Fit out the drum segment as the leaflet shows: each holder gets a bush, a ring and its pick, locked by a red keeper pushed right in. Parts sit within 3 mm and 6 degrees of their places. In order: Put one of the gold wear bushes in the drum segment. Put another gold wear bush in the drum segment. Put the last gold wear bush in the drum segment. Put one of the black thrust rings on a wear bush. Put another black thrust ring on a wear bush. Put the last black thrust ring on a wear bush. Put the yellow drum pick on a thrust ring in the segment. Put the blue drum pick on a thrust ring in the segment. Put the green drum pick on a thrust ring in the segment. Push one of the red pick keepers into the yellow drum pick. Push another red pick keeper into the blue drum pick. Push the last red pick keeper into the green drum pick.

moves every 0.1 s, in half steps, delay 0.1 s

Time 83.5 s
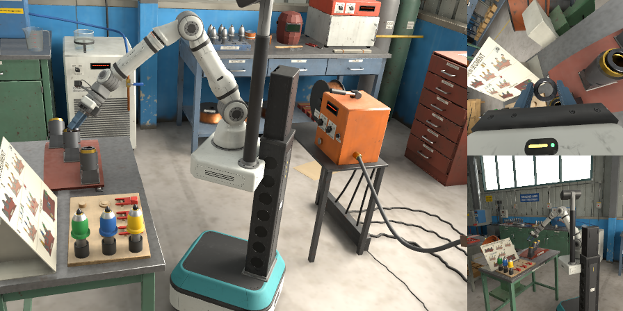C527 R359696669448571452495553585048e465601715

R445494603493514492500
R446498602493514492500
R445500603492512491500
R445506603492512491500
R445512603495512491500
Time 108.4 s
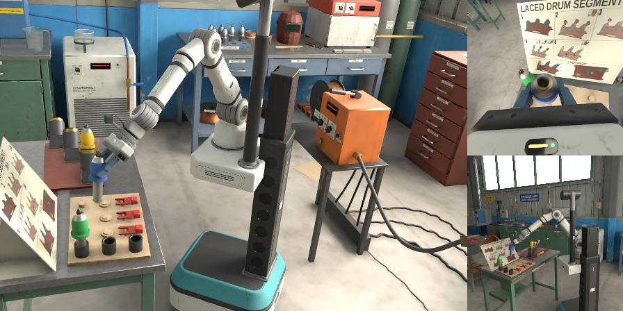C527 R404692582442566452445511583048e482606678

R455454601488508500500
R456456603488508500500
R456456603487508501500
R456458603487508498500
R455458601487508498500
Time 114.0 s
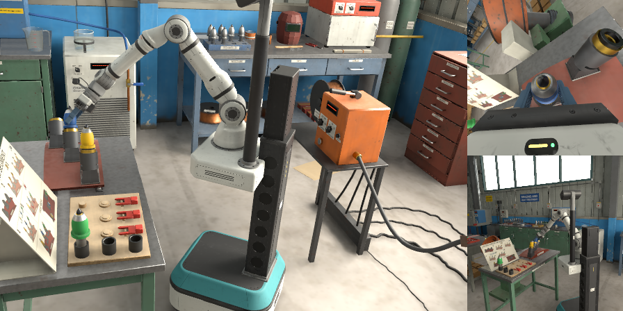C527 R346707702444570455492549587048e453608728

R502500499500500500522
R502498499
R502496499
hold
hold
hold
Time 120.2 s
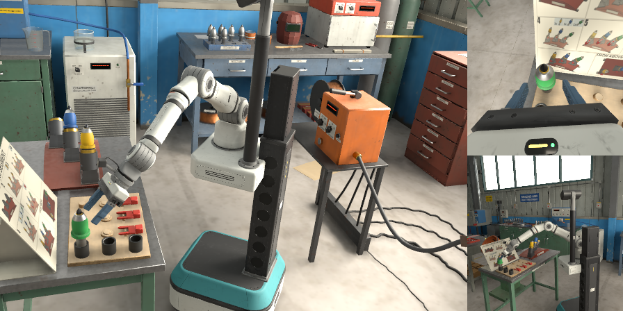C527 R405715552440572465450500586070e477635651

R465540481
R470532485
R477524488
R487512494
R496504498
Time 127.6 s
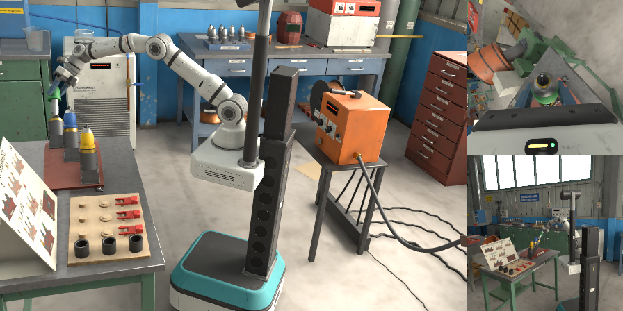C527 R316699752450576459530560574048e433633751

hold
hold
R505490501
hold
hold
hold
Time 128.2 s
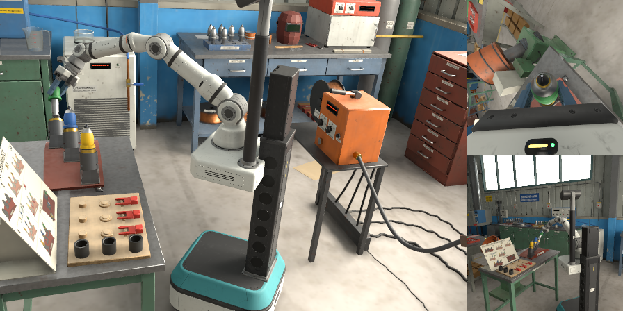C527 R316698751450576459530560574048e433633751

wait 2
R508498493497500502500
R508506486
R509508483
R508504486
R510506485
R509508480
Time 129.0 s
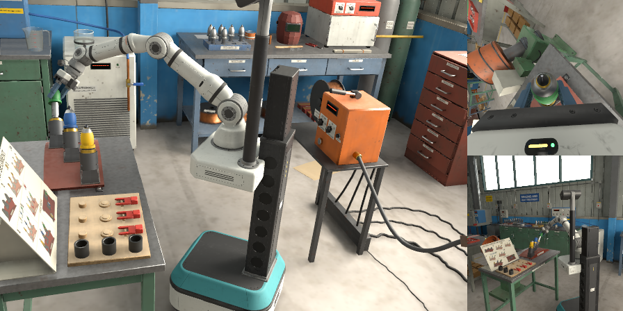C527 R317702749450576458530560574048e434632750

R511518472
R515528466
R515530463
R516528465
R514524469
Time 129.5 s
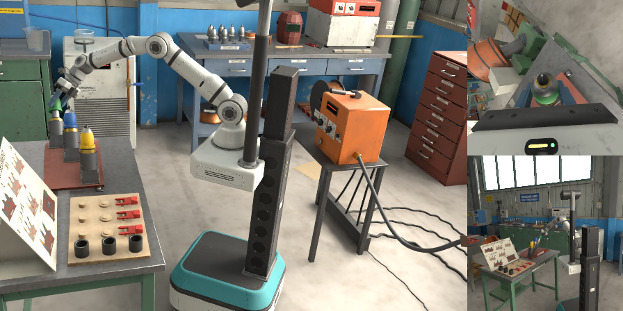C527 R319709741449576458530561574048e434630747

R512516477
R509504488
hold
hold
R503498498500500500518
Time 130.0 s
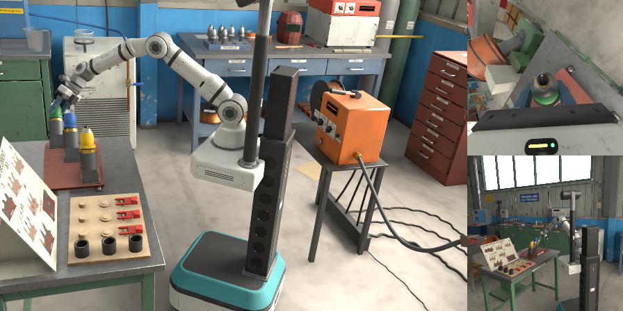C527 R321715736449576459529560574048e433630744

R502496499
hold
hold
hold
hold
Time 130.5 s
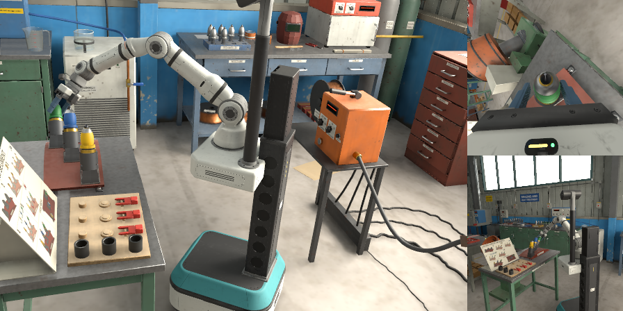C527 R321713736449575459529560574065e433630744

hold
hold
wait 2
R500502500
R498504501
hold
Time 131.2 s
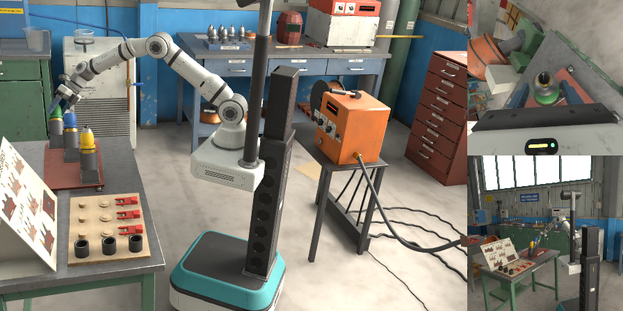C527 R321714736449575459529560574066e433630744

hold
hold
R516484507
R531468514
R552450518503504501500
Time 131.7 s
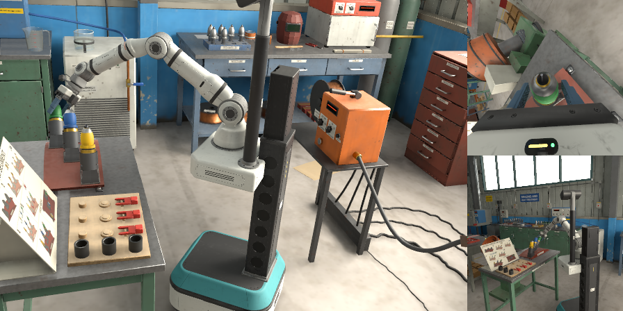C527 R321714737449576459529560574066e434630745

R569446515503510501500
R586458496504512500500
R598480472506510499500
R599502451507508496500
R595514441508504493500
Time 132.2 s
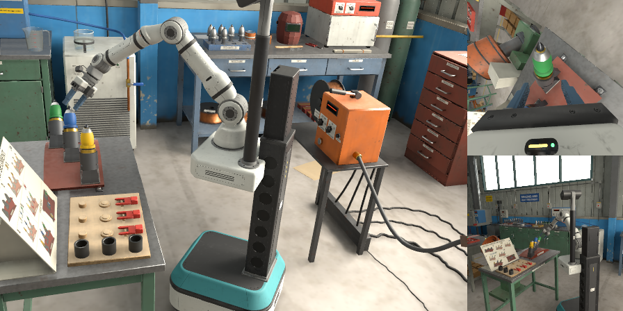C527 R340704737446576465534558574066e450611742

R591520439508502493500
R590520437508500493500
R589522435509498495500
R588522433511496496500
R586522430511494496500
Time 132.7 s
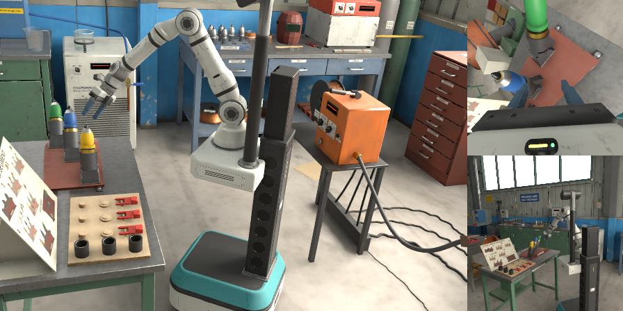C527 R364708722449581471538551577066e465600732

R585520428511494496500
R583522428512492497500
R582522426513488499500
R579524425513486499500
R578524423514484501500
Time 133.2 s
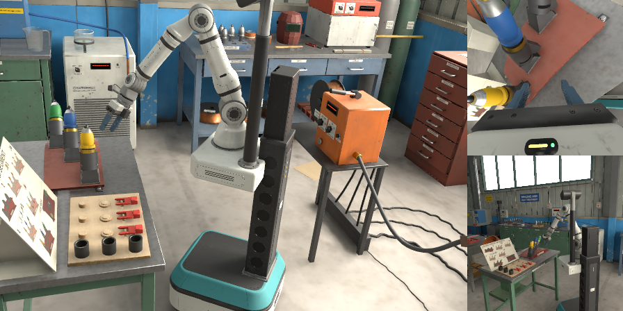C527 R386714703452585478534542584066e476595724

R573524419515482502500
R572524418515480502500
R568522415515478502500
R564522413515476505500
R561522410516474507500
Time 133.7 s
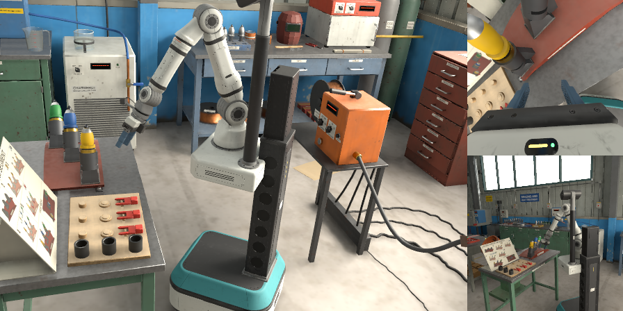C527 R405720683453587482519529594066e482593714

R557524408514474508500
R552524404514474508500
R546522401513474511500
R540522399512476512500
R537522399510478513500
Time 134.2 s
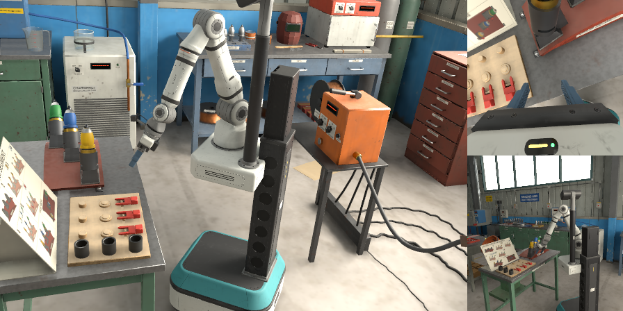C527 R420726659450585483495516599066e484596700

R534522396509478515500
R530522398509480515500
R522524412508486514500
R515528431507490512500
R506530455506494510500
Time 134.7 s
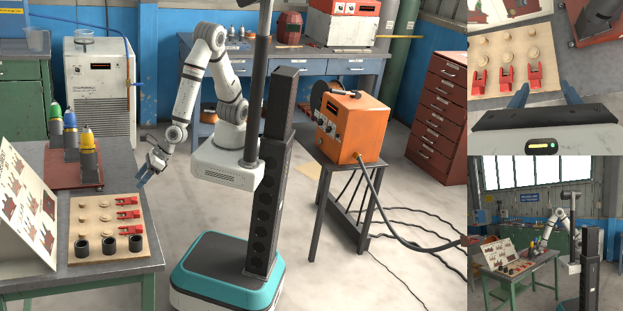C527 R428733633443580482477505597066e485604681

R500526477506498506500
R498516492
hold
hold
hold
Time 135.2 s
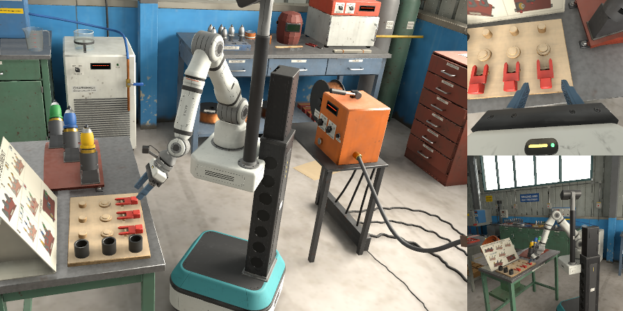C527 R429738627439578484474500597066e484609673

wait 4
R495510499500500500480
R489522497
R486532497
R487534498500498500500
R490528499
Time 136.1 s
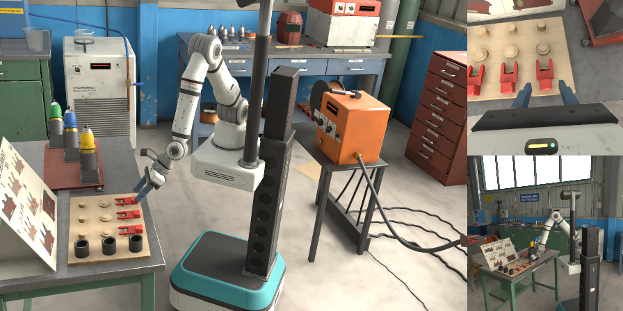C527 R427742626439578484474500597051e482612671

R492520498
R495510499
hold
hold
hold
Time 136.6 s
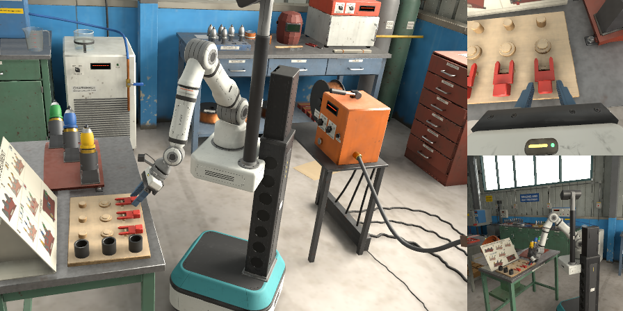C527 R425746626439578483473500596046e479615668

R501500502500500500467
hold
R500500500
hold
hold
hold
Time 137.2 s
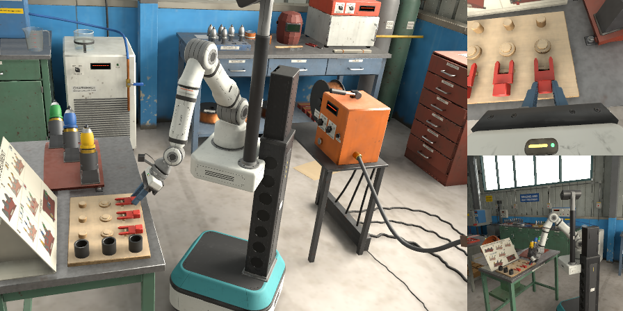C527 R425747626439578483473500596028e479615668

hold
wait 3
R501484502501500497500
R500470504503500493500
R498462515503500486500
R496466528504498479500
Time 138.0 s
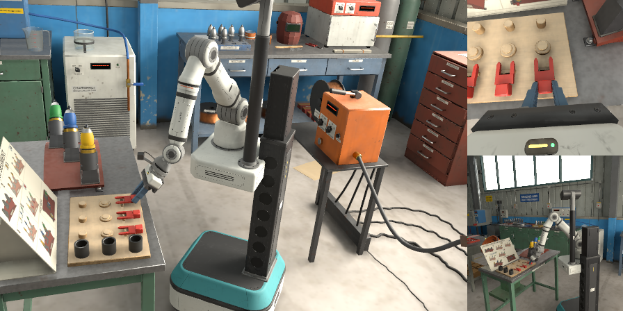C527 R425744627441579484473500596027e480613670

R490472538499498475500
R489476544496498474500
R486482548490498476500
R486486550488498479500
R487490545489498486500
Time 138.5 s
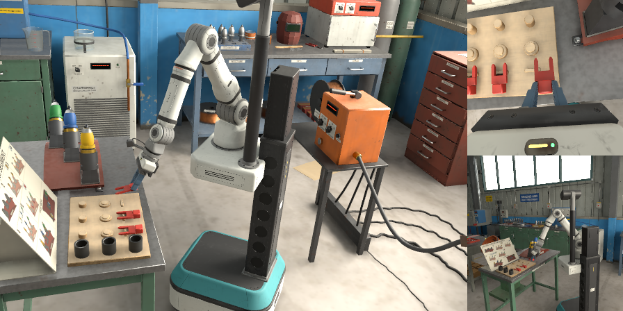C527 R423737636459589481472507596027e478605684

R489492532490500492500
R491494524492500495500
R494496525494500494500
R492496526492500495500
R489494525492500498500
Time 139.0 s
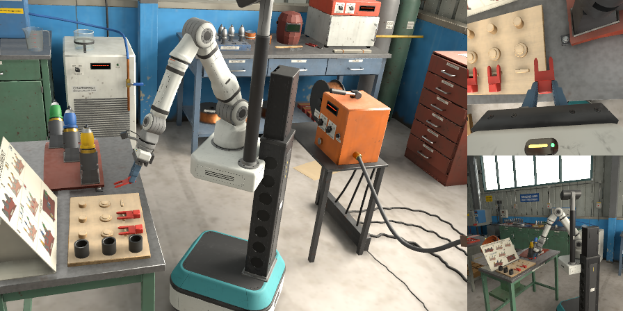C527 R420735645467591473473518595027e475602693

R488494526489502502500
R489494528488502503500e494496522
R489496532489502504500
R477492544486502508500
R472496559487504513500
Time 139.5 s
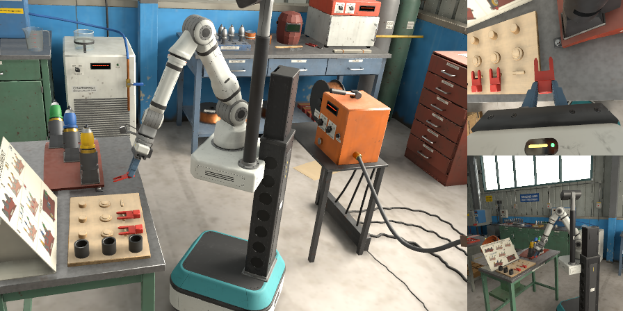C527 R417733651467588466474526593027e473600699

R470484560488504519500
R466486557491506524500
R459488552496506525500
R456490543502506522500
R460492524502504515500
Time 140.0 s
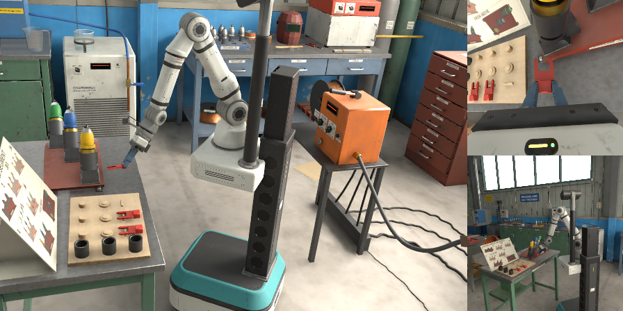C527 R408731666452578459473531591027e470600706

R466496506502502508500
R481498500
R493498500
hold
hold
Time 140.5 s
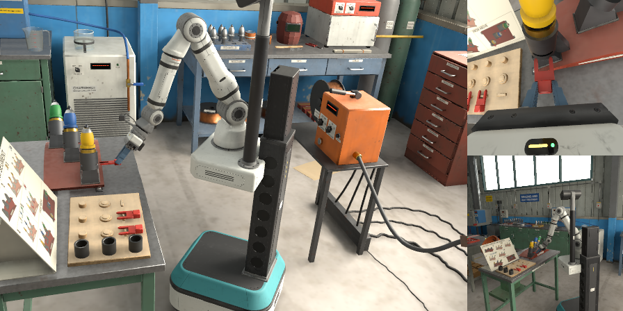C527 R402730669446575462472527592027e468601707

hold
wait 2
R495500499498500501500
R489500497
R486500497
R486498497
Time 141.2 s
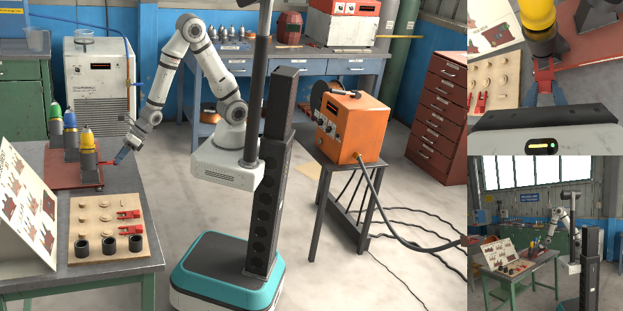C527 R400731669446575461472528592027e467602707

R489498497
R489498497
hold
hold
hold
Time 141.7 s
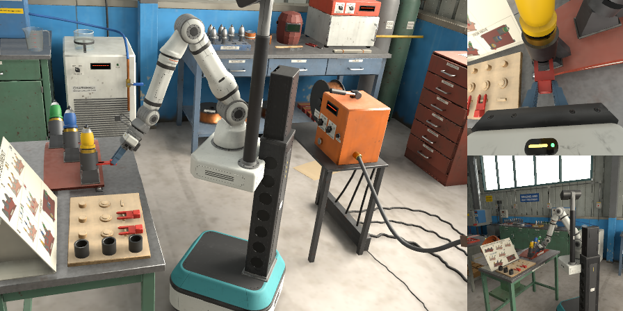C527 R398730668446574461472528592027e466602707

R489498497
R478498494
R473498493
R477498493
R480498493
R481498495
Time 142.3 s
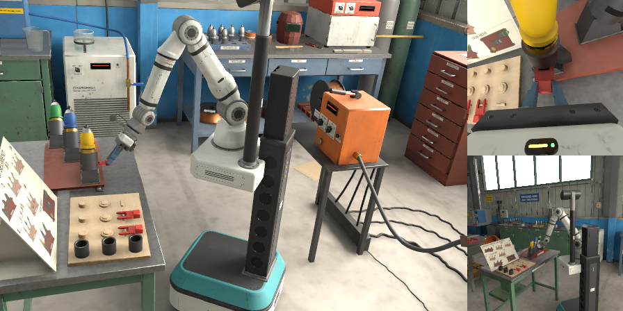C527 R393730666446575461472528592027e464604706

R479498496
R480498493
R480498493
R483498494
R490498499
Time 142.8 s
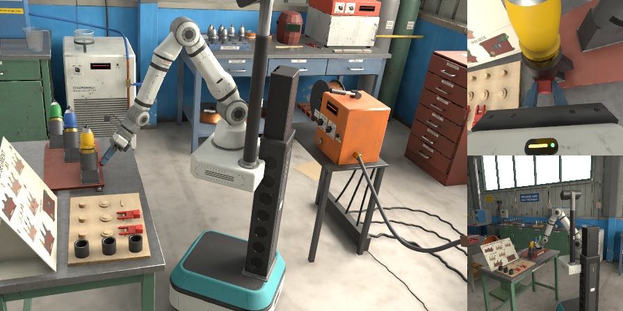C527 R388730665446575461472528592027e461605706

hold
hold
R500500500500500500500
hold
hold
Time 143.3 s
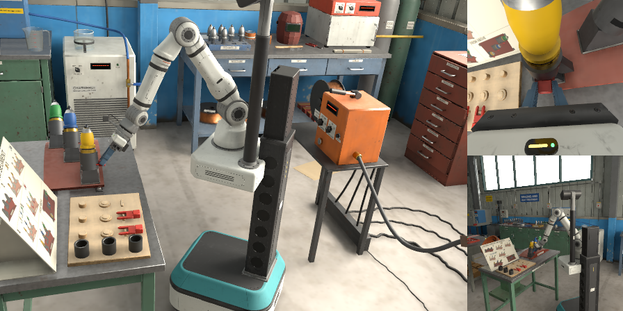C527 R387731665446575461472528592027e461606706

hold
R498500501500500500523
R497498499
R492498498
hold
hold
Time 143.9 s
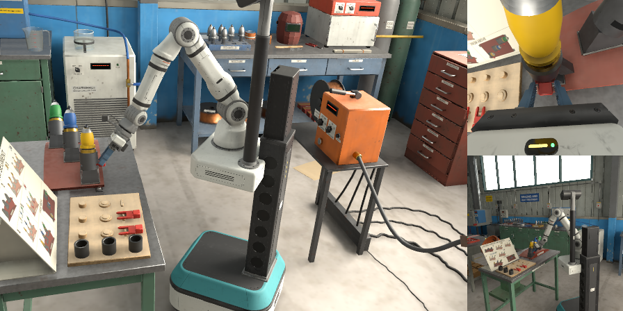C527 R386730664446575461472528592041e461606706

hold
hold
hold
R516490507
R535480512
R555476502502502492500
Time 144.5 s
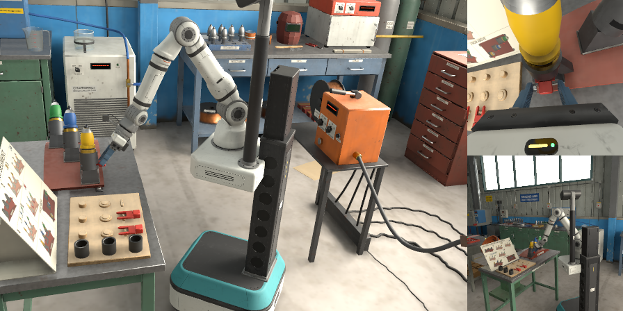C527 R388729665447575461472528592050e461605706

R569484482505502481500
R570496454509500476500
R568504434511498479500
R562510421514496485500
R560514418517494490500
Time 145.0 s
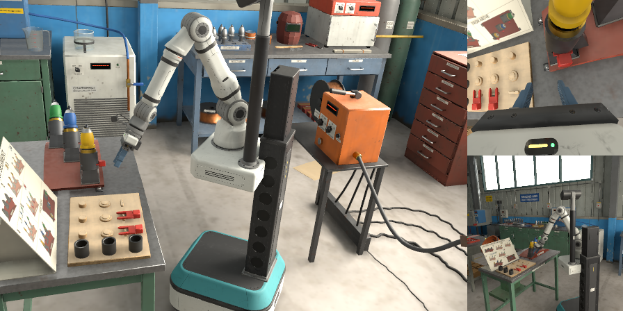C527 R405727656458585467476525594050e472600704

R557514415518494494500
R557514415517496501500
R557514415516498507500
R555512412514498512500
R554510410512498516500
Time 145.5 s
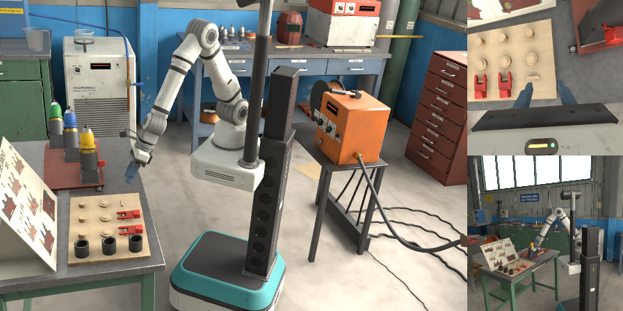C527 R420730634460589479473511596050e478602690

R550508412508500521500
R548508413503500524500
R547510414499500526500
R536516427496500525500
R524520446494502522500
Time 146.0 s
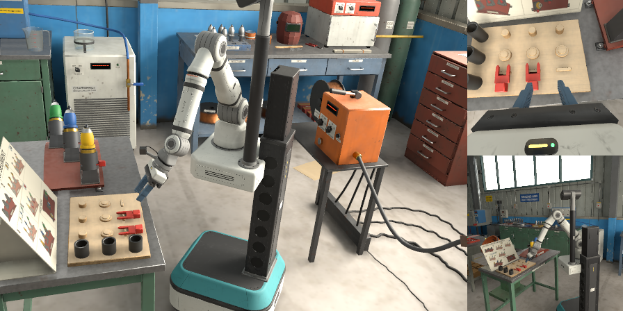C527 R433733612443580483472500596050e487609672

R510520466495502515500
R502520480496502509500
R498512492499502505500
hold
hold
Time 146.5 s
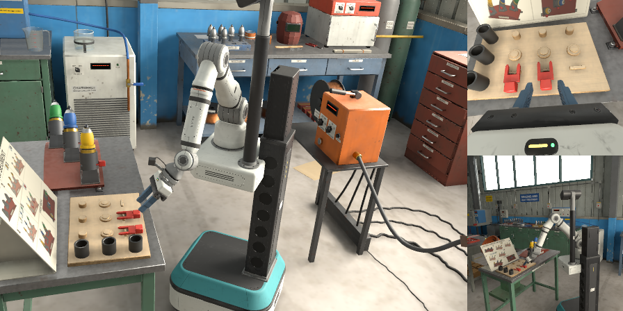C527 R435738605434573482474500596050e490616662

hold
hold
hold
R499500503
hold
hold
R500500500
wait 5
R495512499500500500496
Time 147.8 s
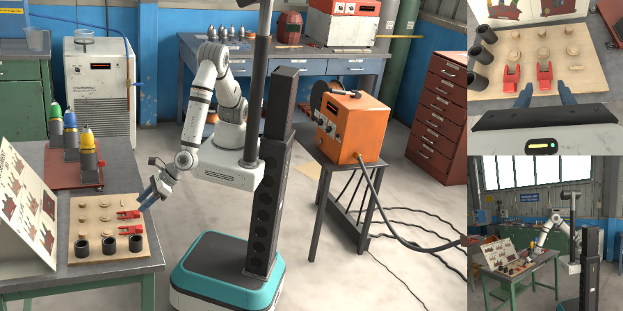C527 R435738605434573482474500596050e490616662

R492524498
R489532497
R488532495
R489528497
R492520498
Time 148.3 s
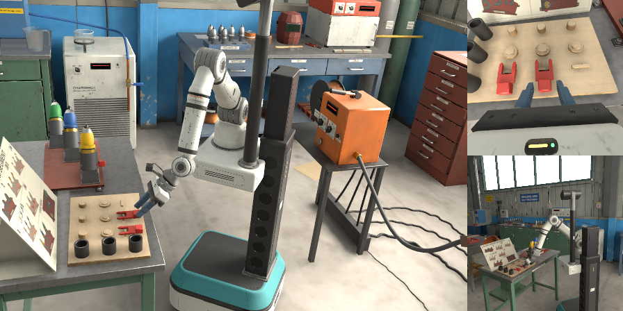C527 R432744605434573482474500596046e487620659

hold
R500502500
R500500500
hold
hold
R500500500500500500467
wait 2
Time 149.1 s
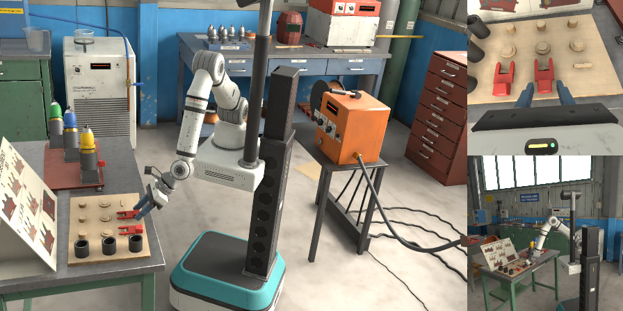C527 R431746605434573482474500596046e486622657

hold
hold
hold
hold
hold
R501478502499498498500
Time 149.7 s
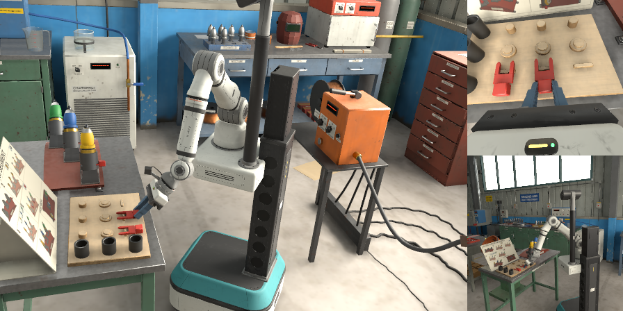C527 R431746604434573482474500596027e486622657

R502456508499496494500
R503438533499492487500
R505436560500490481500
R506444585501490478500
R507456598501492478500
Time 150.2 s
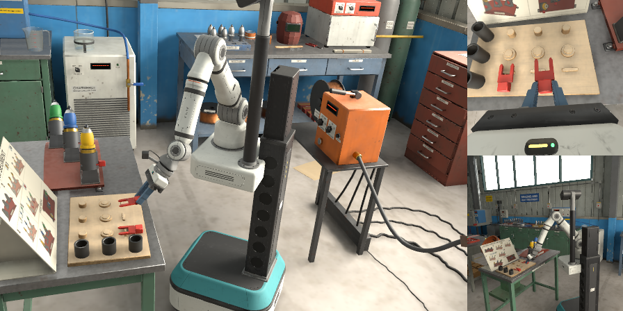C527 R432733615445581478467504594027e487607674

R501466604501494478500
R495468605498494478500
R489472607495498480500
R482474606491500482500
R472480602487504487500
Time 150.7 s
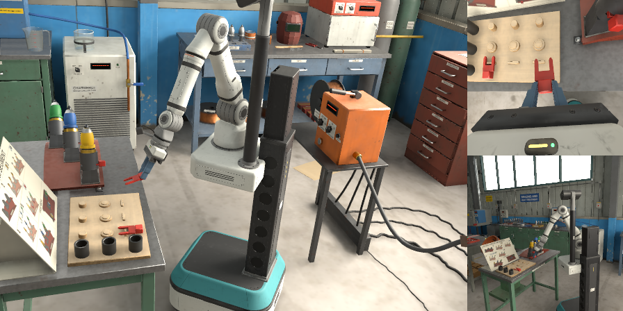C527 R431726640460588474465512593027e487597693

R464484600486506488500
R459488596485508490500
R454490590483508494500
R447492587482510497500
R440494587480512502500
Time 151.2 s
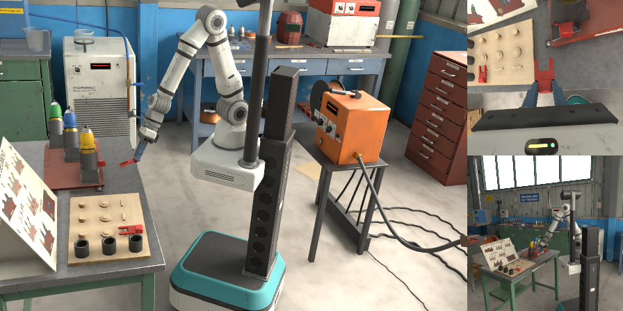C527 R420722664467587463472529592027e485593710

R433500587480512505500
R427502585479510508500
R422506581481510511500
R420506578482510513500
R417508572482508517500
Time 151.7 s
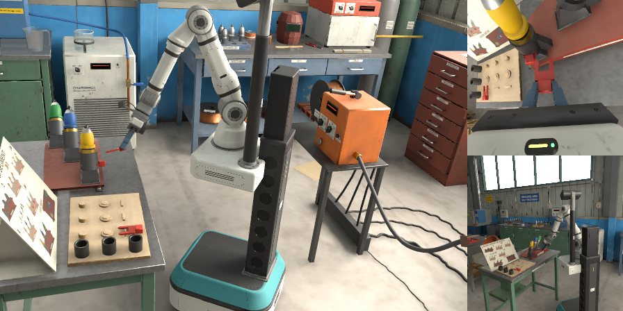C527 R402723686458576451478544587027e474596721

R415510569483506519500
R419512555490504518500
R426508537492504514500
R441504514496502509500
R459500501
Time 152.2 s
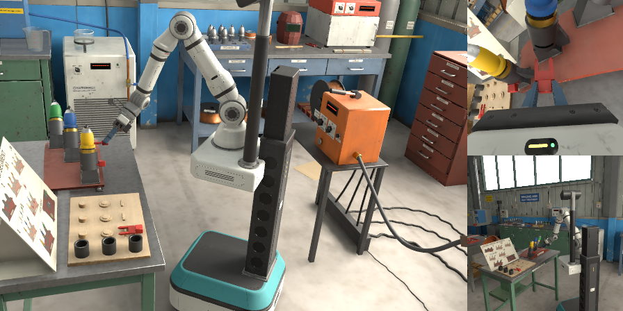C527 R381725700446564445475550583027e458605730

R478498494
hold
R500498500
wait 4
R502498499
hold
hold
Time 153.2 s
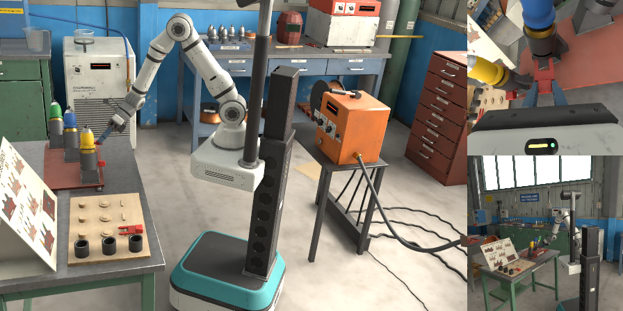C527 R377725699446564445475550583027e455607730

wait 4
R493498497498502501500
R485498495
R484500496
R486500497
R489500497
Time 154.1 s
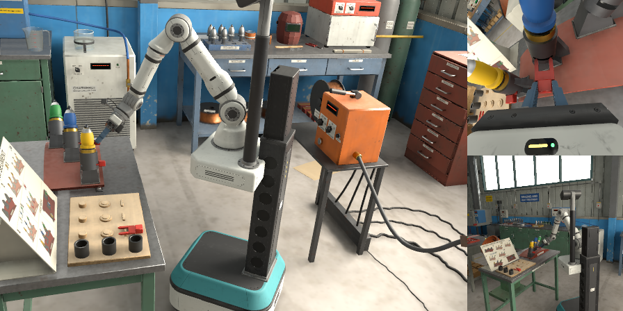C527 R374725699445563445475550583027e454607730

R489498497
hold
hold
hold
R489498497
R478498494
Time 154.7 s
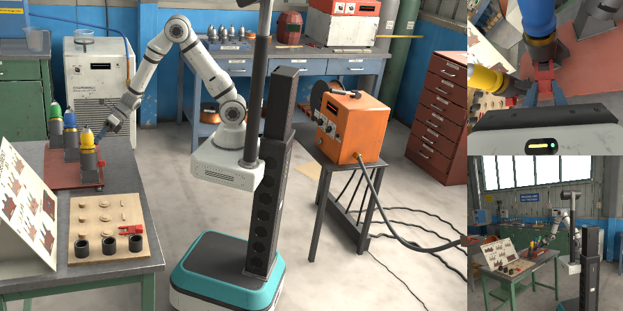C527 R373725698445563445475550583027e453608729

R474498492
R477498493
R480498493
R478500494
R481500495
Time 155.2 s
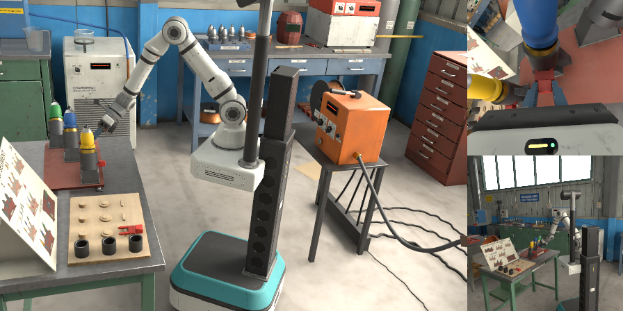C527 R367725696445563445475550583027e450610728

R481498495
R481498495
R481498495
hold
hold
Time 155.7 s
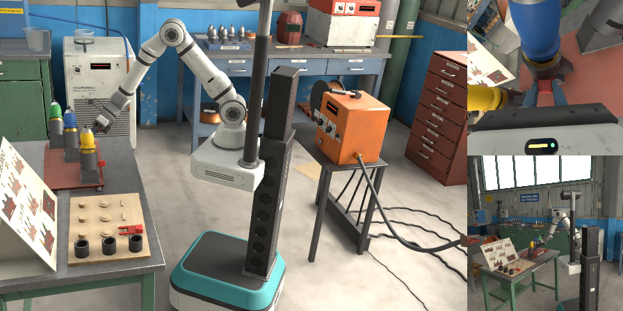C527 R362725695445563445475550583027e448612728

R500500500500500500500
hold
hold
hold
R498500501500500500523
